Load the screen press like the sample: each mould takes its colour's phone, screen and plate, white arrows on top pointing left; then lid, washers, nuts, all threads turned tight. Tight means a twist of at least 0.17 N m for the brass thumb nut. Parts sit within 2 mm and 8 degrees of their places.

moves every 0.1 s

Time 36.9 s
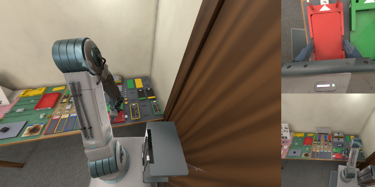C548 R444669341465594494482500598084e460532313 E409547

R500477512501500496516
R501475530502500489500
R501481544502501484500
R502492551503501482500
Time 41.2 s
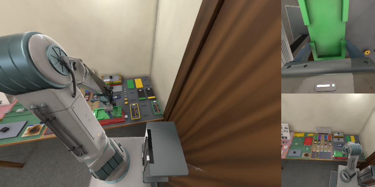C548 R450652342500600500481500598091e453523289 E409547

hold
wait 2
R502500500
R504501501
R505502501
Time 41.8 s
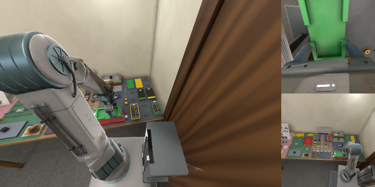C548 R451653342500600500481500598091e453524289 E409547

R505502501
R505502501
R505502500
R503503500
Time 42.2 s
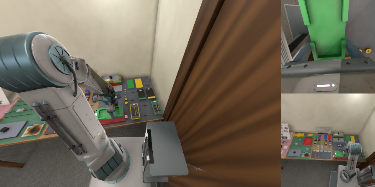C548 R453654343500600500481500598091e453524290 E409547

R501504500
R500505500
R500505500
R500505500
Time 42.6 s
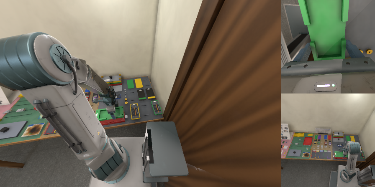C548 R453656343500600500481500598091e452525292 E409547

R500505500
R500505500
R500505500500500501500
R500505500
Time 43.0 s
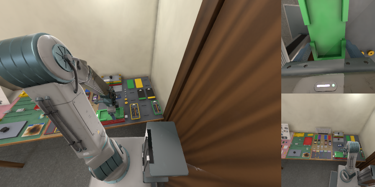C548 R453659343499600500482500598091e451526295 E409547

R500505500
R499505500
R499505500
R500505500
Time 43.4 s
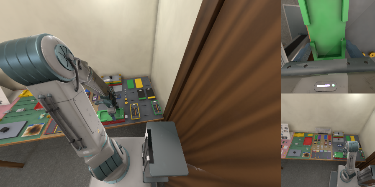C548 R453661343499600500481500598091e450527297 E409547

R500505500
R500505500
R500505500
R500505500
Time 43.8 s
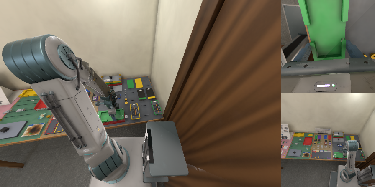C548 R453663343499600500481500598091e449528300 E409547

R500505500
R500505500
R500505500
R500505500
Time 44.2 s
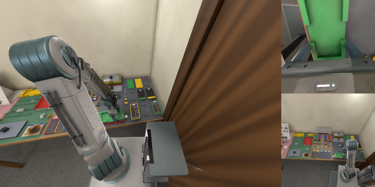C548 R453666343499600500481500598091e448529302 E409547

R500505500
R500505500
R500504500
R500502500
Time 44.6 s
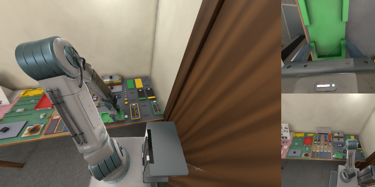C548 R453668343499600500482500598091e448530305 E409547

hold
hold
R500500500500500500510
R500500500500500500509
hold
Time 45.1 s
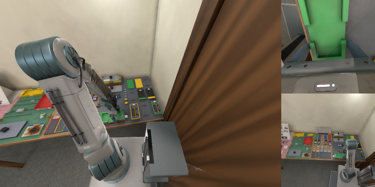C548 R453668343500600500481500598100e448530305 E409547

hold
R500494500
R500484500
R507472502500504500500
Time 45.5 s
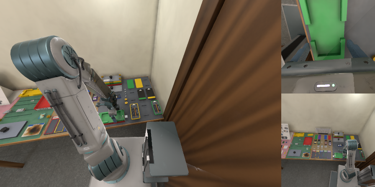C548 R453665343499600500481500598100e449529302 E409547

R520463506500511500500
R536466510500519500475
R549478514500526500500e511497495
R556490517499530500500e504504512
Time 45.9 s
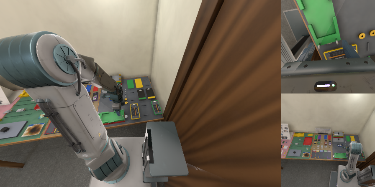C548 R464653346499600500502500600075e455524293 E409547

R557497518499531499500e503508523
R558500517500531499500e504510529
R558501517500531500500
R559501517500531500500
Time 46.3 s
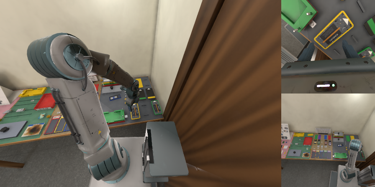C548 R492651354499600500552500586075e457528305 E409547

R559501517500531499500
R558502517500531499500
R557505517500531500500
R556510517500530500500
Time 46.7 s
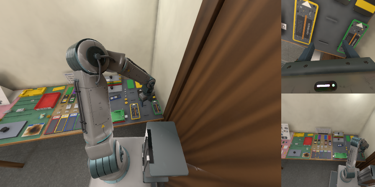C548 R517652362500600500585500553075e463537321 E409547

R552516515500528500500
R542521512500523500500
R529525508500516499500e516527527
R516524505500509499500e510521520
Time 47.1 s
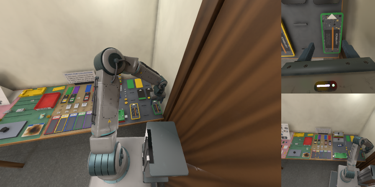C548 R535661367500600499598501521075e472549336 E409547

R507519503e507513511
R502511501501501500500e504506505
R500504499
hold
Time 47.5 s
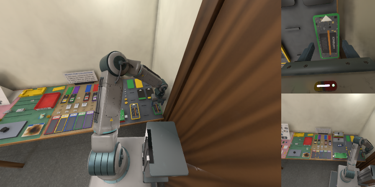C548 R537666368500600500598500517075e474553339 E409547

R500500500
hold
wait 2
R500505500
R500511499
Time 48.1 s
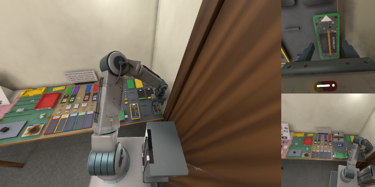C548 R537667368500600500598500518075e474554339 E409547

R500514499
R499513500
R499510500
R500509500
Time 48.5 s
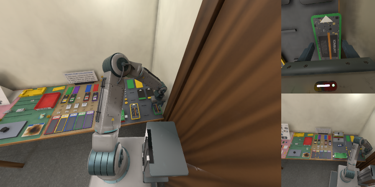C548 R537672368500600500598500518075e476556341 E409547

hold
hold
hold
hold
R500500500
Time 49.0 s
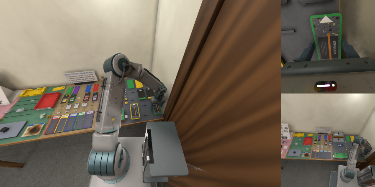C548 R537674368500600500598500518075e476557342 E409547

R500500500500500500488
hold
hold
hold
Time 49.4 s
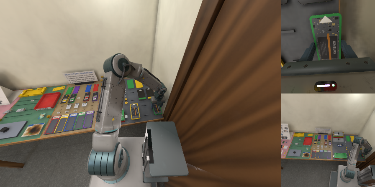C548 R537674368500600500598500518068e476557342 E409547

R500494500
R499482499500500500494
R494467498500497500500
R485452496500493500500
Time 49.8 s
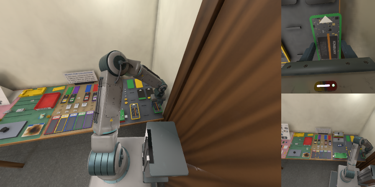C548 R535664367500600500598500521068e474552338 E409547

R473449492500487500500
R460455488500481500500e470465460
R450467485499475500500
R443479484499472500500
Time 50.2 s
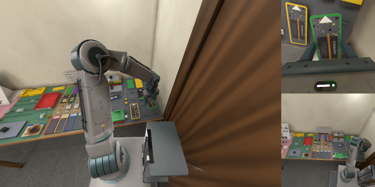C548 R517647362500600500587500549068e463537321 E409547

R440489483500471500500
R438495483500470500500
R437498483500469500500
R438500482500469500500
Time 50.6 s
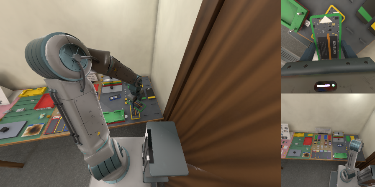C548 R491645354500600500557499582068e457527301 E409547

R438500482500470500500
R438499482499470500500
R438499483499470500500
R439500483500470501500
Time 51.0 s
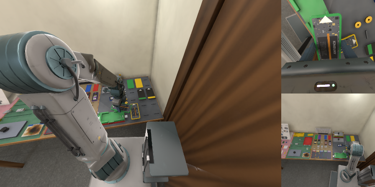C548 R464645347501600500515500599068e457523288 E409547

R443507483500472501500
R450520485500476500500
R463531490500483500500
R480536495500491501500
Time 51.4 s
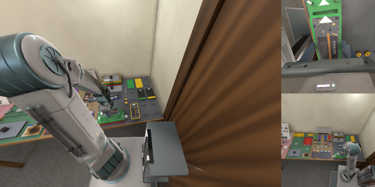C548 R445655341501600500483500599068e451524288 E409547

R494532499500497501500
R500524500
R500513500
R500505500
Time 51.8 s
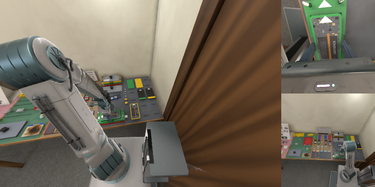C548 R444663341500600500482500598068e444528297 E409547

R501501500500500500500
hold
R500499500
hold
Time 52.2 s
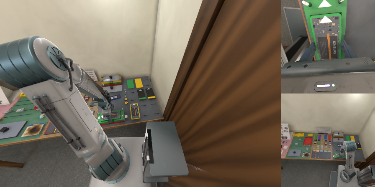C548 R444664341500600500482500598068e444528298 E409547

hold
R500503501
R500507501
R500508501500500501500
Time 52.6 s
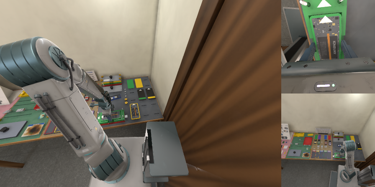C548 R444665341500600500482500598068e443529299 E409547

R500507500
R500507500500500500500
R500507499e493504506
R500504500
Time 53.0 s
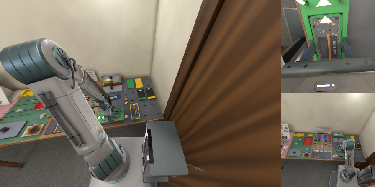C548 R445669341500600500482500598068e442531302 E409547

hold
hold
hold
R500500500500500501510
R500500500500500501509
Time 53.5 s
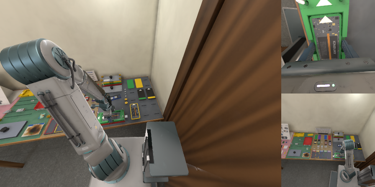C548 R445669341500600500482500598078e442531303 E409547

hold
hold
R500494500
R500484500
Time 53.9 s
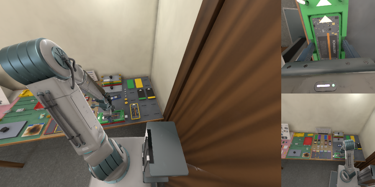C548 R445668341499600500482500598077e442530302 E409547

R506473506500505500500
R517465518500512500500
R527467530500520500497
R535477538500526499500
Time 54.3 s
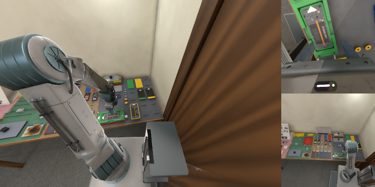C548 R452653350499600500503500600074e447526295 E409547

R540488542500530499500
R541494544500531500500
R542497545500531500500
R542499545500531500500
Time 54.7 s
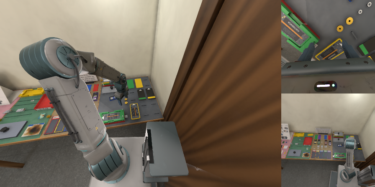C548 R468651367500600500543500591074e446532307 E409547

R541501544500531500500
R541501544500531500500e499528542
R541503544500531500500e502531543
R541506544500530500500e507533543
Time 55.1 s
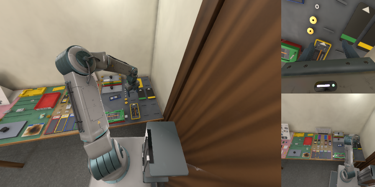C548 R486651386499600499579501562074e446543326 E409547

R540511542501529499500
R537517539501527499500
R529523531500522500500
R520528521500515500500
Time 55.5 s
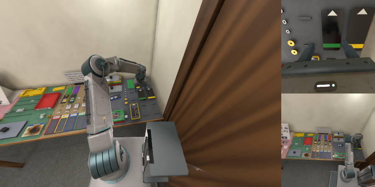C548 R502660403500600499597500524074e451559342 E409547

R511526512501509500500
R504519505
R502511501
R500504500
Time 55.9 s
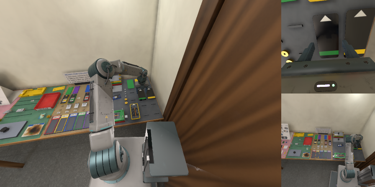C548 R504667406500600500598500519074e454566347 E409547

R499501500500500500500
hold
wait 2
R500505499
R500511499
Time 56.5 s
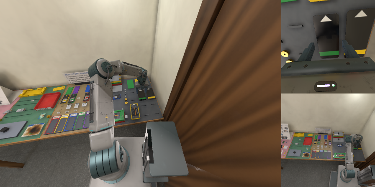C548 R504668406500600500598500519074e454566348 E409547

R500513499
R499512499
R499510500
R500509500
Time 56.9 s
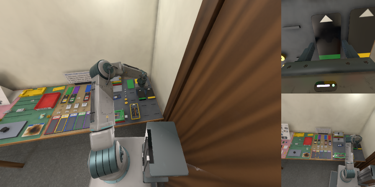C548 R504673405500600500598500519074e455569349 E409547

hold
hold
hold
R500500500
R500500500500500500489
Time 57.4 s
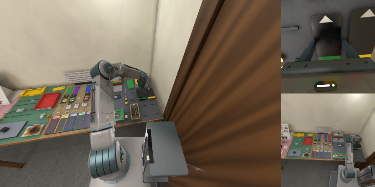C548 R504675406500600500598500519074e455569349 E409547

hold
hold
hold
R500498500500500500495
R500487499
